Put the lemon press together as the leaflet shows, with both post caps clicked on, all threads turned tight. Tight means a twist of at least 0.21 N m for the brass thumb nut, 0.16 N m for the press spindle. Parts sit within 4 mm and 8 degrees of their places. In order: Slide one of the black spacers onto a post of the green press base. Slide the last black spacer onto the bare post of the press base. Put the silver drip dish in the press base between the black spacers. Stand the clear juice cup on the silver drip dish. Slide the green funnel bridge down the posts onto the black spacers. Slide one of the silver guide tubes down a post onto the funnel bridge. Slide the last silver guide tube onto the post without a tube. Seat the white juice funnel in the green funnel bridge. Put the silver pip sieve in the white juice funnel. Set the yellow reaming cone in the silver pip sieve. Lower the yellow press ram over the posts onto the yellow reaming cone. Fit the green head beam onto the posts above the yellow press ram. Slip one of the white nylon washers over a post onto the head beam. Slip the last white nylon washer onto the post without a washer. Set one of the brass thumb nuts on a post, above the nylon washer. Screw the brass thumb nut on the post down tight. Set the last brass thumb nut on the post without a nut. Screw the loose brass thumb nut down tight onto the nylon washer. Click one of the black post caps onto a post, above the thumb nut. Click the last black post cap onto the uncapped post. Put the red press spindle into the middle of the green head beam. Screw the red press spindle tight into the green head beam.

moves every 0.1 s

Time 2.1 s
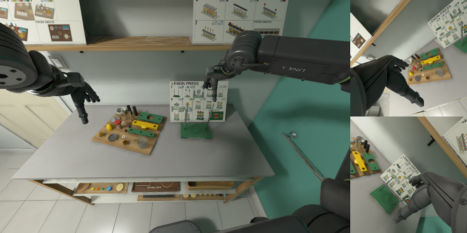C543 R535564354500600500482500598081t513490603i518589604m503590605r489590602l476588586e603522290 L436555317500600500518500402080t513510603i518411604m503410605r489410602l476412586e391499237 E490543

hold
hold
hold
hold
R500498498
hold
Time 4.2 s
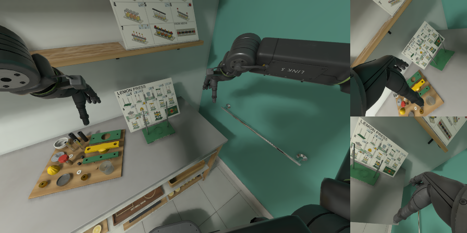C543 R535565354500600500482500598081t513490603i518589604m503590605r489590602l476588586e605523287 L437556317500600500518500402080t513510603i518411604m503410605r489410602l476412586e391501241 E490543

B504521422
B504521424
B504520428
B504518433
B503517439
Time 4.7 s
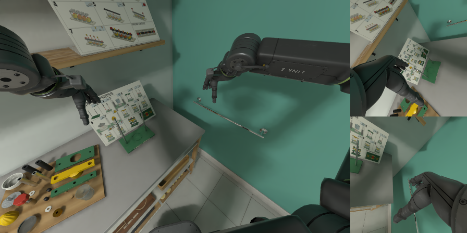C543 R535565354500600500482500598081t513490603i518589604m503590605r489590602l476588586e604523290 L437556317500600500518500402080t513510603i518411604m503410605r489410602l476412586e391501237 E490543

B503515446
B502513453
B502510462
B501508471
B501505480
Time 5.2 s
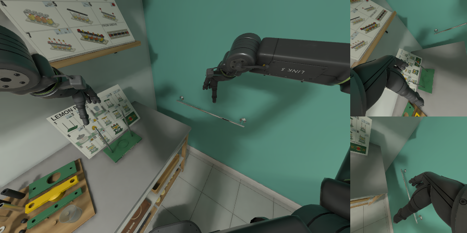C543 R535565354500600500482500598081t513490603i518589604m503590605r489590602l476588586e604523290 L437556317500600500518500402080t513510603i518411604m503410605r489410602l476412586e391501237 E490543

B500503490
hold
hold
hold
hold
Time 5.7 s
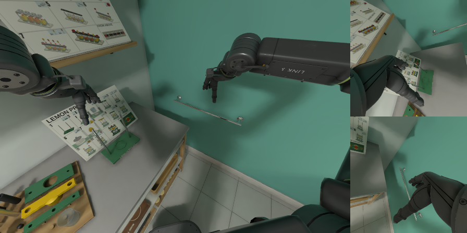C543 R535565354500600500482500598081t513490603i518589604m503590605r489590602l476588586e604523290 L436556317500600500518500402080t513510603i518411604m503410605r489410602l476412586e391501237 E490543

E503500
E519503
E547507
E581512
E611516
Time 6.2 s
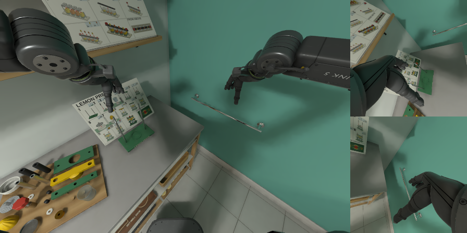C545 R562564343500600500505500600081t513490603i518589604m503590605r489590602l476588586e614523265 L458555329500600500495500400080t513510603i518411604m503410605r489410602l476412586e395500261 E503545

E631519
E638520
E631519
E611516
E580512
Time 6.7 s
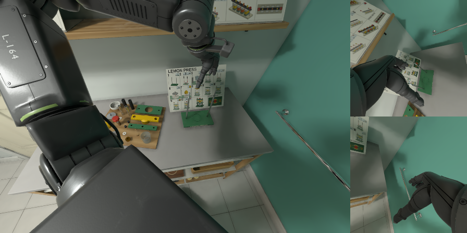C551 R620562279500600500567500574081t513490603i518589604m503590605r489590602l476588586e611521186 L530553335500600500433500426080t513510603i518411604m503410605r489410602l476412586e439498321 E542551

hold
hold
hold
hold
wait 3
L498500500
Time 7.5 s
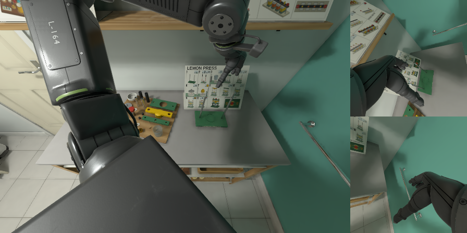C552 R624562266500600500575500567081t513490603i518589604m503590605r489590602l476588586e606520174 L541553331500600500426500433080t513510603i518411604m503410605r489410602l476412586e449498327 E548552

L494501508501497500500
L486503523501492499500
L474507541502485498500
L460514558503479497500e469520504
L446523569503473497500e462527504
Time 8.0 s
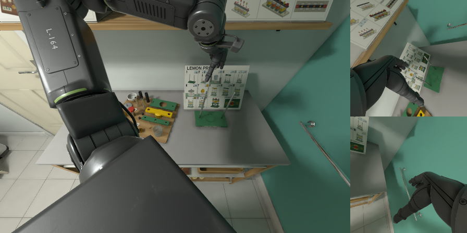C552 R624562266500600500575500567081t513490603i518589604m503590605r489590602l476588586e605520174 L534556344502600502437502423080t513510603i518411604m503410605r489410602l476412586e442503329 E548552

L435534572503470498500e459536505
L429548567501469499500e459545506
L430560555500470500500e463552506
L437570540499473501500e469555506
L449575525499478502500e478556507
